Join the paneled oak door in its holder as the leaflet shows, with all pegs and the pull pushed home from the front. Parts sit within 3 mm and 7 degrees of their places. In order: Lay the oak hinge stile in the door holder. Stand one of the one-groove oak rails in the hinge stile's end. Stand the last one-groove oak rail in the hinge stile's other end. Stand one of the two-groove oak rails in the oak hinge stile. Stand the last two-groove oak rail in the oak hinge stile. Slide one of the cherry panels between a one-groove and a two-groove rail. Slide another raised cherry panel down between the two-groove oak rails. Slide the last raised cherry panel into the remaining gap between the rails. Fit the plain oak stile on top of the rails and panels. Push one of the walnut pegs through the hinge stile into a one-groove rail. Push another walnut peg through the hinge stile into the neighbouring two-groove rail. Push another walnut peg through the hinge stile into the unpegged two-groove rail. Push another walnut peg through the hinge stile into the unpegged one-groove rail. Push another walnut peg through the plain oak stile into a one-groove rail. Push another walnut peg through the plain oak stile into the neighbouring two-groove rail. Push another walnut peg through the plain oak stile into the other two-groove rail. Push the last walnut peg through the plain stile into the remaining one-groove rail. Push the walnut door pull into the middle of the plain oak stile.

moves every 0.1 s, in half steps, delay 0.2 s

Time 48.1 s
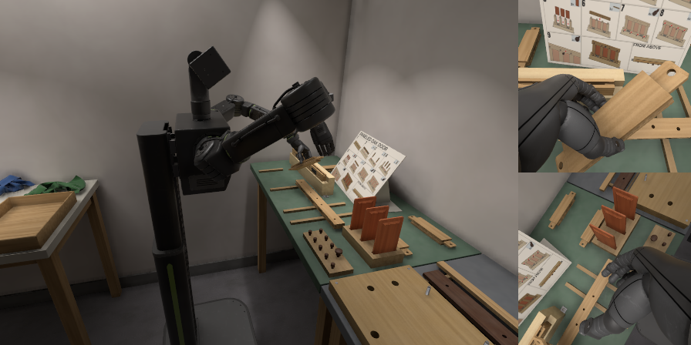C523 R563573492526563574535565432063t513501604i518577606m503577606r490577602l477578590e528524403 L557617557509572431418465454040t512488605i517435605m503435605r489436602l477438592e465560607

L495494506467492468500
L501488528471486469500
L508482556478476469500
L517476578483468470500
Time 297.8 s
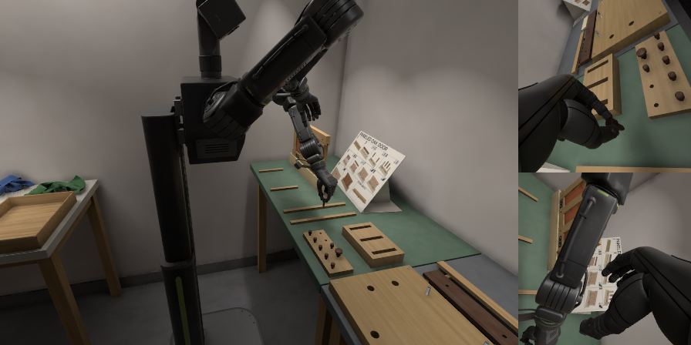C523 R547554503530595496540491591063t513502604i518577605m503577605r489577602l477578590e539480416 L566627490501600500437501577002t514471604i514450605m506462553r492465547l482465543e527533558

B509529502
B505516501
hold
L497498490
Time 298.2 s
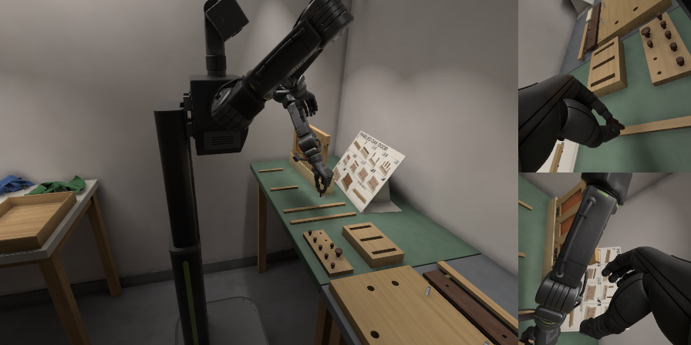C523 R547554517530595496539491592063t513502604i518577605m503577605r489577602l477578590e540480429 L566627504501600499436501577002t515471604i514450605m506462553r492465547l482465543e527533571

Lt500489496r499499500
hold
hold
hold
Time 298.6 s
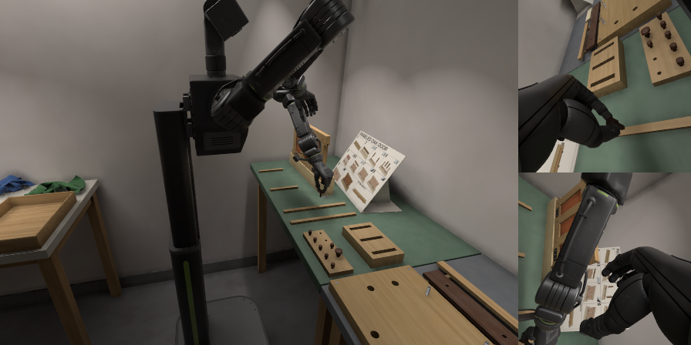C523 R547553515530595497539491592063t513502604i518577605m503577605r489577602l477578590e540480430 L566627502501600500436500577002t514471604i514450605m506462553r491464547l482465543e527533572

hold
hold
hold
L494500511505502494500
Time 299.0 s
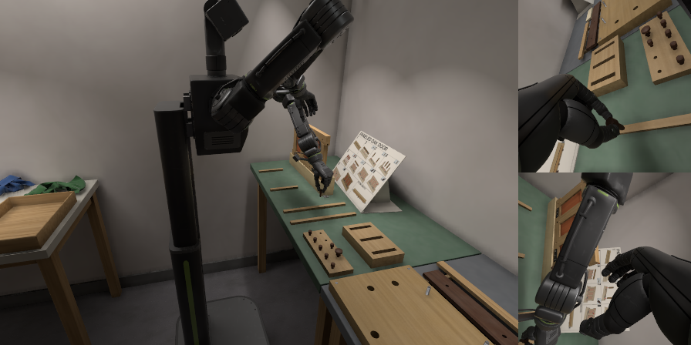C523 R547554517530595496539491592063t513502604i518577605m503577605r489577602l477578590e540480430 L566627503501600500436501577002t514471604i514450605m506462553r491464547l482465543e527533572

L493502527508504486500
L487504550514508478500
L485506566518512469500
L482510578522514464500
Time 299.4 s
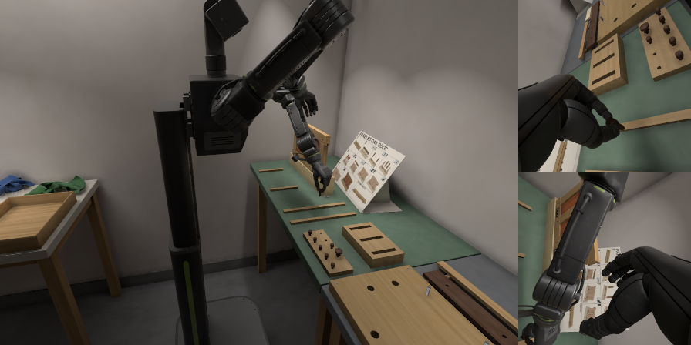C523 R547554516530595497539491592063t513502604i518577605m503577605r489577602l477578590e540480430 L566627507507600504438501578002t514471604i514450605m506462553r491464547l482465543e525535576

L480510584524514461500
L480510587525514459500
L479512589527514457500
L481512586525514459500
